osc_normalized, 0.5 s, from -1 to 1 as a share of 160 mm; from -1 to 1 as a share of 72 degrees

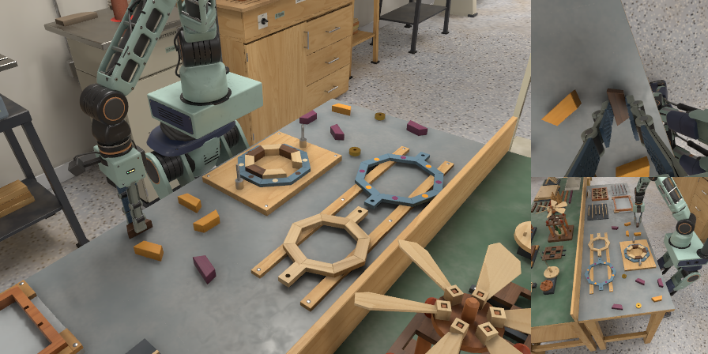R 247 -405 35, -2 0 -100, -100 9 2, 23. Base. Camera 1014 -745 662, -59 58 -56, 73 69 -5

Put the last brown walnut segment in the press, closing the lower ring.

[0.080, 0.203, 0.219, 0.000, 0.000, 0.000, 0.83, 0.000, 0.000, 0.000]
